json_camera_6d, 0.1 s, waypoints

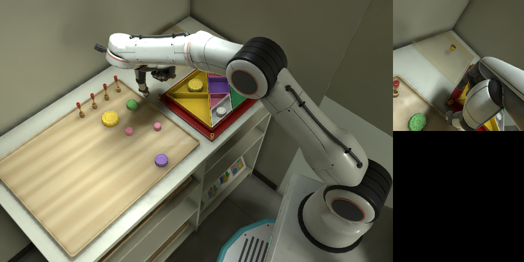R -149 -164 1282, -2 59 81, 53 -68 51, 40, tips 21 24 177, 21 109 178, 9 62 105, -14 57 94, -30 55 85. Base. Camera 1044, 4 -58 -81
{"arm": {"position": [-0.149, -0.164, 1.282], "rotation": [-0.847, -0.440, 0.299, 0.531, -0.677, 0.509], "gripper": 0.040, "thumb": [0.021, 0.024, 0.177], "index": [0.021, 0.109, 0.178], "middle": [0.009, 0.062, 0.105], "ring": [-0.014, 0.057, 0.094], "little": [-0.030, 0.055, 0.085]}, "base": [0.000, 0.000, 0.000]}

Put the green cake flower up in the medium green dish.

{"arm": {"position": [-0.208, -0.143, 1.275], "rotation": [-0.864, -0.423, 0.272, 0.502, -0.687, 0.525], "gripper": 0.040, "thumb": [0.021, 0.023, 0.177], "index": [0.021, 0.108, 0.178], "middle": [0.009, 0.062, 0.105], "ring": [-0.014, 0.057, 0.094], "little": [-0.031, 0.056, 0.084]}, "base": [0.000, 0.000, 0.000]}
